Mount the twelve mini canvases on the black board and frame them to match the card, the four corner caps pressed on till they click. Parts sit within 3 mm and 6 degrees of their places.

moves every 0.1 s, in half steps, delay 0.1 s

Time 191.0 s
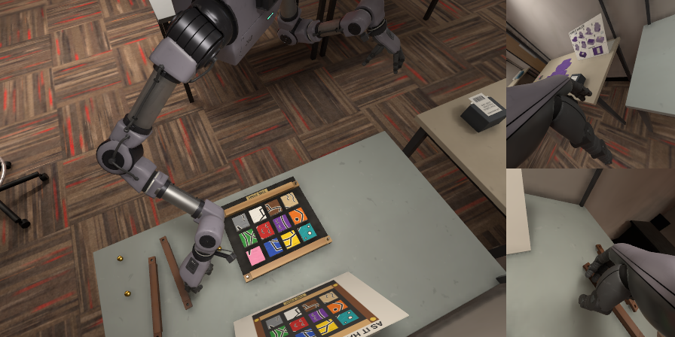C560 R439735282501600501431501428033t515523624i523571625m505571625r489540566l473538560e401643345 L610687467500600500406500534096t515512623i526395624m505394625r484394622l460398603e528679514

R372500465501556502500
R377504467501554502500
R397520472499546503500
R417534479499536503500
R450536491501522502500
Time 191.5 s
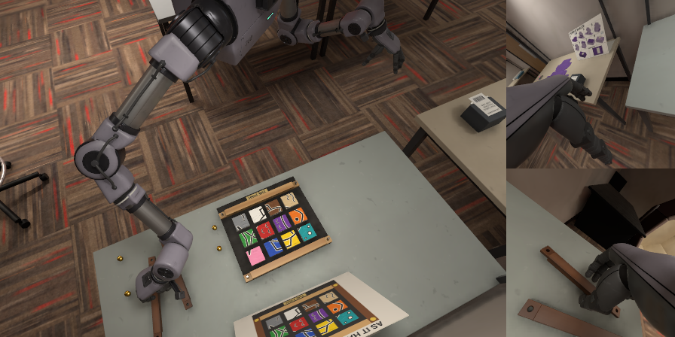C560 R409737274501600500406501465033t515523624i523571625m505571625r489540566l473538560e401636339 L609688466500600500406500534096t515512623i526395624m505394625r484394622l460398603e528679514

R479526496501510502500
R496514500
R501506502
hold
hold
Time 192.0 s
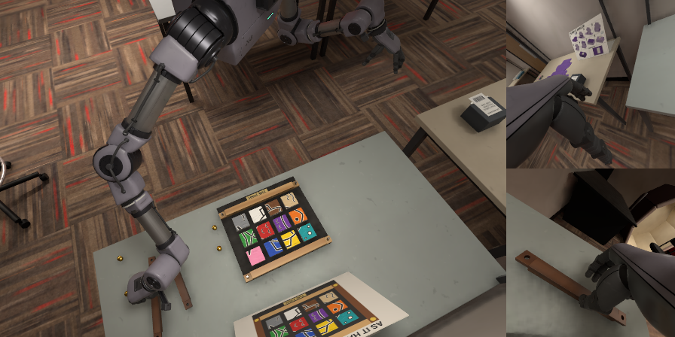C560 R402743273500600500403500476033t515523624i523571625m505571625r489540566l473538560e406645342 L610687467500600500406500534096t515512623i526395624m505394625r484394622l460398603e528679514

R499508498
R499518498
R503528501499498498500
R503534501t500501500i500498500m500498500
R500530500t500504500i500495500m500495500
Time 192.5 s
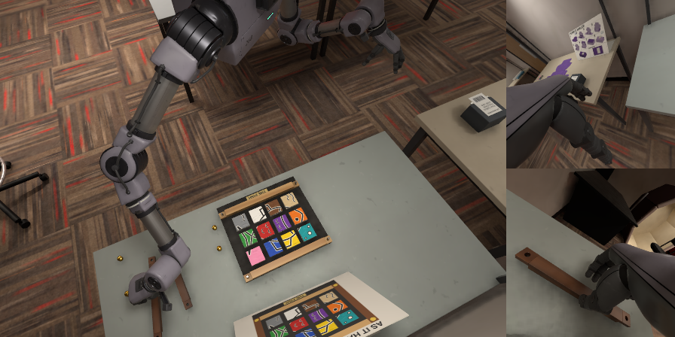C560 R402746272500600500403500475033t515523624i523571625m505571625r489540566l473538560e408649344 L610687467500600500406500534096t515512623i526395624m505394625r484394622l460398603e528679514

R502522499m500495500
R500510500t500504500i500495500m500495500
Rt500503500i500495500m500495500
Rt500503500i500495500m500495500
R500500500t500499500i499495500m500497500
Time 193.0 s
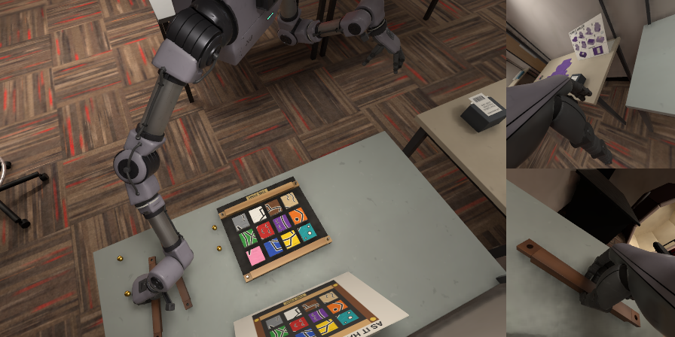C560 R402751272501600500403501475023t515527624i522565625m505565626r489540566l473538560e413655345 L610687467500600500406500534096t515512623i526395624m505394625r484394622l460398603e528679514

Rt500503499i500498499m500498499
Rt501512497i500495498m500495497r500500498l500500498
Rt502520494i499493497m500492496r500500497
Rt502521494i499492497l500500497
Ri499491497m500491496r500500497
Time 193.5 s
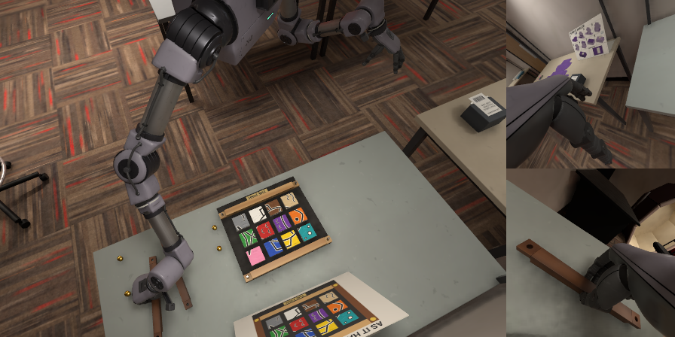C560 R402751272501600500403501475019t515528624i522562625m505562625r489540564l473538558e413655345 L610687467500600500406500534096t515512623i526395624m505394625r484394622l460398603e528679514

Rr500500497l500500498
R500498500i499490497l500500498
R500490500r500500497l500500498
R500478500
R508454503r500501497l500501498
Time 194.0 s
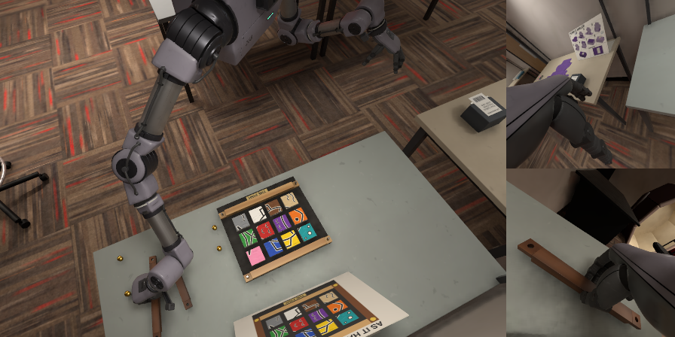C560 R402749273500600500403500475019t515528624i522562625m505562625r489540559l473538554e411653345 L610687467500600500406500534096t515512623i526395624m505394625r484394622l460398603e528679514

R519436509500498500500
R540436522500496500500
R562448539502496499500r500501499l500501498
R582472554502494499500
R596492562502492499500
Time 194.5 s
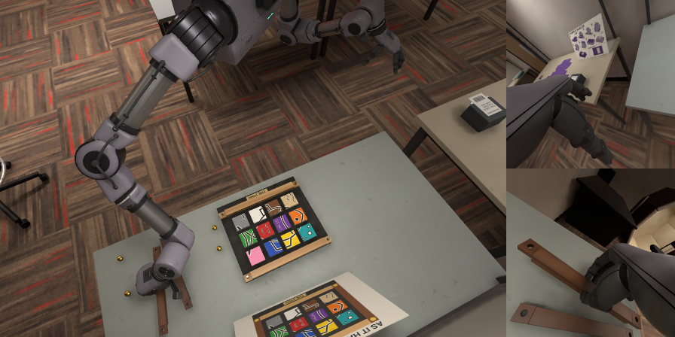C560 R415735280500600499404500471019t515529624i522562625m505562625r488542557l472539552e401635339 L610688466500600500406500534096t515512623i526395624m505394625r484394622l460398603e528679514

R602500567502492499500
R604500567502492499500
R603500563502492499500
R603502565500492500500
R603502565499492498500
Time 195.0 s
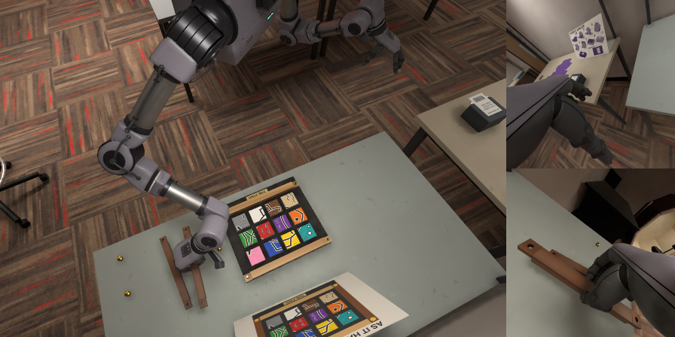C560 R440735296500600500406500465019t515528624i522562625m505562625r488542556l472539551e404650350 L610687467500600500406500534096t515512623i526395624m505394625r484394622l460398603e528679514

R600502562499492498500
R593502556500492500500
R583504552500494500500
R559514538500496500500
R539524525500496500500
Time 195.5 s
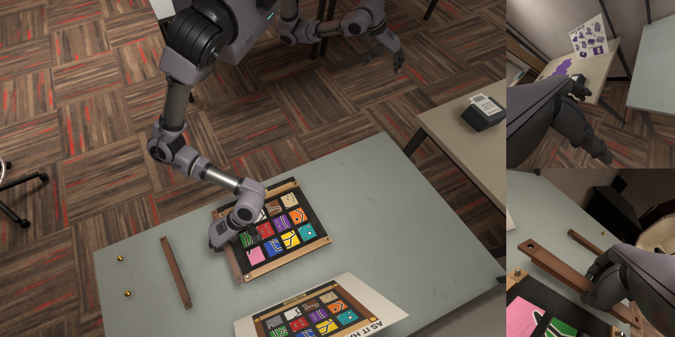C560 R466736313500600500409500458019t515528624i522562625m505562625r488542556l472539551e426676374 L610687467500600500406500534096t515512623i526395624m505394625r484394622l460398603e528679514

R520526511
R509522505
R501512502
hold
hold
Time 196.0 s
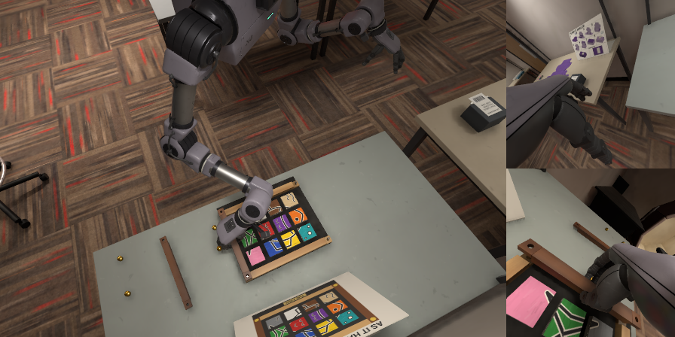C560 R468741314500600500410500457019t515528624i522562625m505562625r488542556l472539551e430678378 L610687467500600500406500534096t515512623i526395624m505394625r484394622l460398603e528679514

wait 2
R499502498
hold
R500504500
R500508500
R500510500502500499500
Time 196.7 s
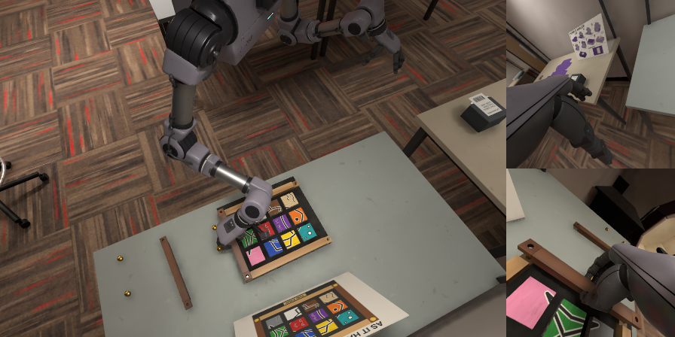C560 R468741314500600500410500457019t515528624i522562625m505562625r488542556l472539551e430678378 L610687467500600500406500534096t515512623i526395624m505394625r484394622l460398603e528679514

R501510497
R501510497
R500510500t501519494m500492497r500501499l500501499
R500508500
R500504500
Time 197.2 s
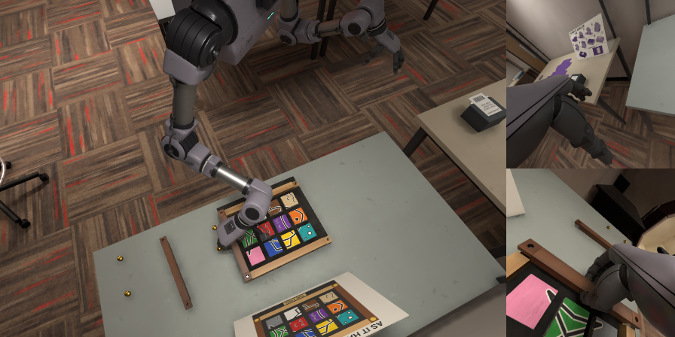C560 R468744314501600500410501457019t515528624i522562625m505562625r488543556l472540551e431679378 L610687467500600500406500534096t515512623i526395624m505394625r484394622l460398603e528679514

hold
hold
R499502498
R497504499
R497508499
R497512499
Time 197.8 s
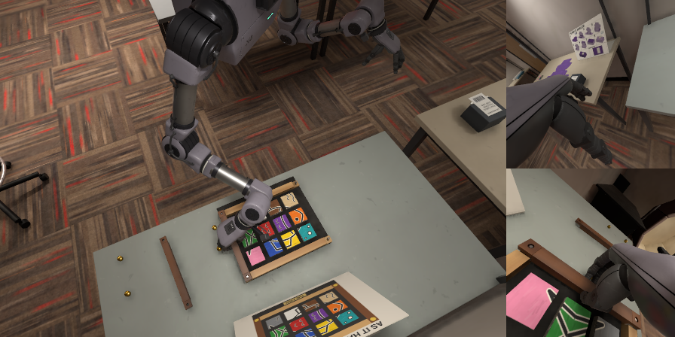C560 R468745314501600500410501457019t515528624i522562625m505562625r488543556l472540550e431679378 L610687467500600500406500534096t515512623i526395624m505394625r484394622l460398603e528679514

R499512498
R499510498
hold
hold
Rt501515496i499493498m500494498
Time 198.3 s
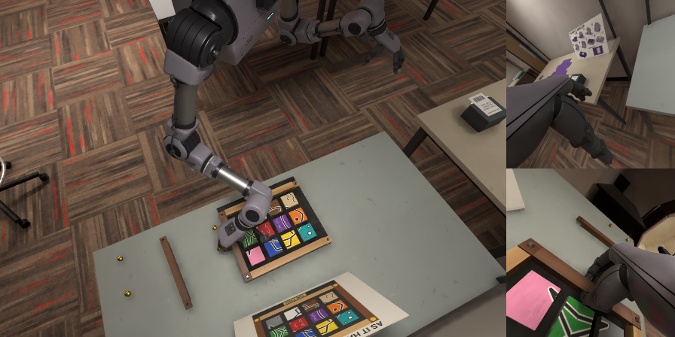C560 R468747314501600500410501457019t515528624i522562625m505562625r488543556l472540550e432679378 L610687467500600500406500534096t515512623i526395624m505394625r484394622l460398603e528679514

Rt500505499i500498499m500498499
Rt500499500i500501500m500501500
hold
Ri500501500m500501500
Rt500500499i500501500m500501500
Ri500502500m500502500
hold
Ri500501500m500501500
Rt501500500
hold
R500498500t501500501
R500490500t500500501
R497480499
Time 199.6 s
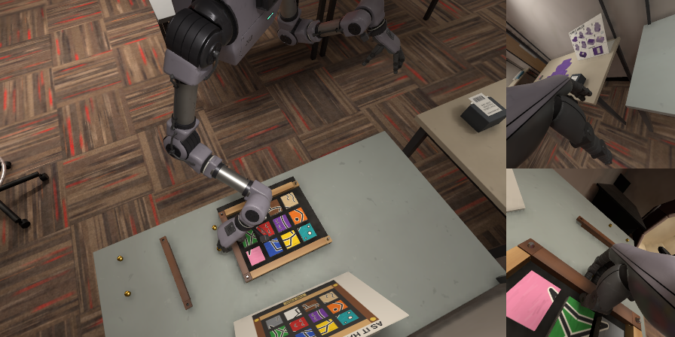C560 R468747314501600500410501457025t515525624i522565625m505565625r488543556l472540550e432679378 L610687467500600500406500534096t515512623i526395624m505394625r484394622l460398603e528679514

R485460495t500501500i500501500m500502500r500499503l500499503
R469444487t500499500i500503500m500504500r500499505l500499504
R439450474t500498500i501505500m500506500r500499505l500499504
R412468461501498502500r500499505l500499505
R392484455501496502500i500503500r500499505l500499504
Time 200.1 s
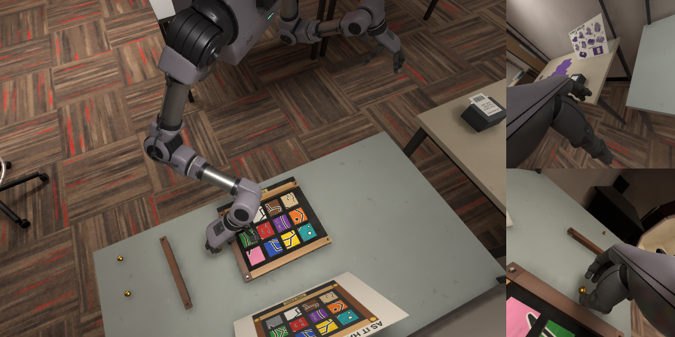C560 R458736310501600500410500457030t515524624i522569625m505570625r488542560l473539554e420673372 L610687467500600500406500534096t515512623i526395624m505394625r484394622l460398603e528679514

R381494450500496500500r500499504l500499504
R379500449500496500500r500499503
R384504451502496499500
R400520458
R421534466500498500500
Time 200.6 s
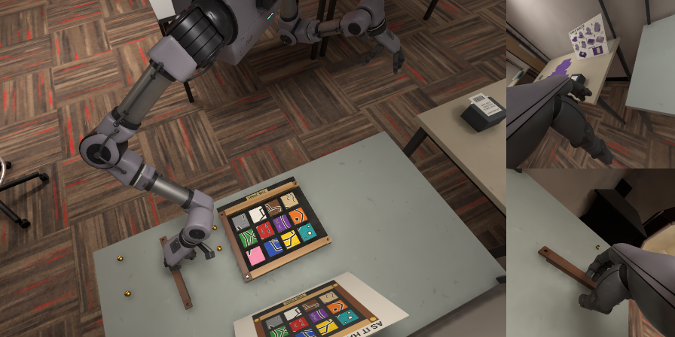C560 R426736297500600500411500454033t515523624i523571625m505571625r489540566l473538559e397641350 L609688466500600500406500534096t515512623i526395624m505394625r484394622l460398603e528679514

R448534481
R475526491
R492514497
hold
hold
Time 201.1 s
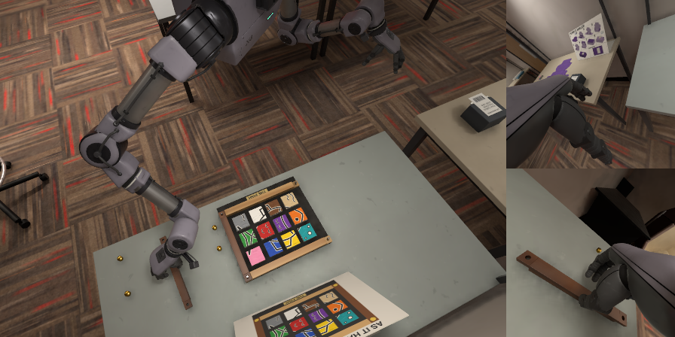C560 R417743293500600501412500453033t515523624i523571625m505571625r489540566l473538559e396642351 L610687467500600500406500534096t515512623i526395624m505394625r484394622l460398603e528679514

hold
R500508500
R500518500
R501528502498498501500
R501532502t500502500i500499500m500499500
R501530502t500505500i500496500m500495500
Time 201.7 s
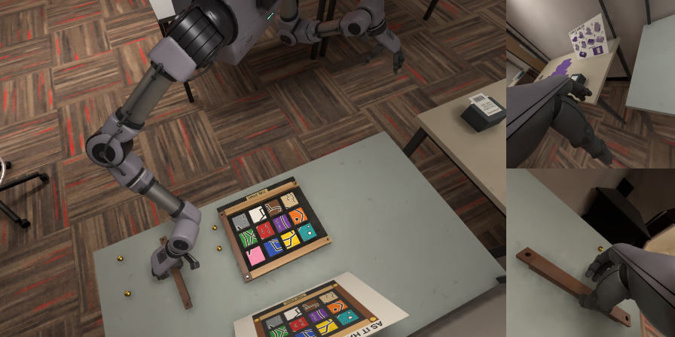C560 R417746293500600500412500452033t515523624i523571625m505571625r489540566l473538559e398647354 L610687467500600500406500534096t515512623i526395624m505394625r484394622l460398603e528679514

R500522500
R500510500t500504500i500496500m500495500
Rt500504500i500496500m500495500
R500500500t500504500i500496500m500495500
Rt500499500i500496500m500500499
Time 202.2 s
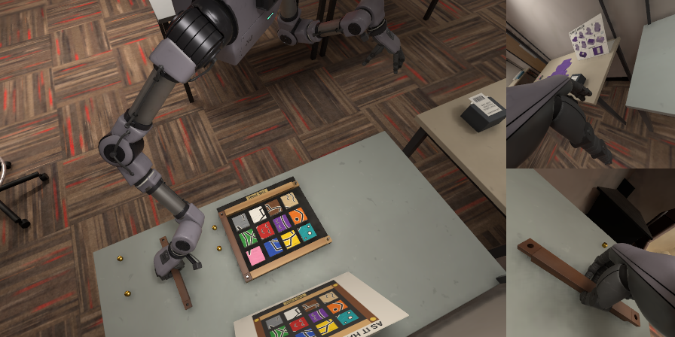C560 R417751293500600500412500452021t515528625i522565625m505564626r489540566l473538559e401652358 L610687467500600500406500534096t515512623i526395624m505394625r484394622l460398603e528679514

Rt500504499i500499500m500498499
Rt501512497i500496499m500495498r500500498l500500499
Rt502520494i499493498m500491497r500500497l500500497
Rt502520493i499491497m500491496
Rt502520493i499490497m500490496r500500497
Rt502519494m500489496r500500497l500500498
R500498500l500500498
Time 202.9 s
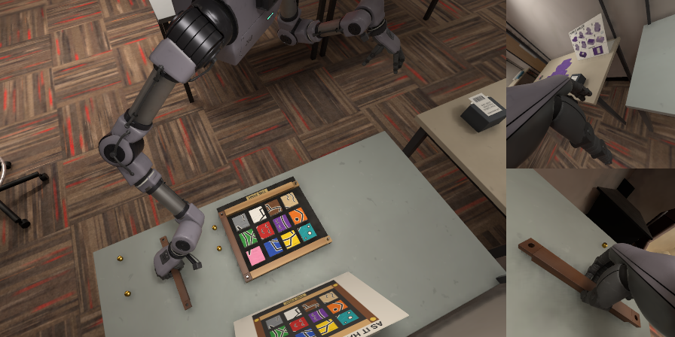C560 R417751293500600500412500452019t515530624i522564625m505564625r489540562l473538556e401652358 L610687467500600500406500534096t515512623i526395624m505394625r484394622l460398603e528679514

R500490500r500500497l500500498
R500478500m500490496l500501498
R504456500500496500500
R515436505500488500500r500501498l500501498
R531438513502478499500
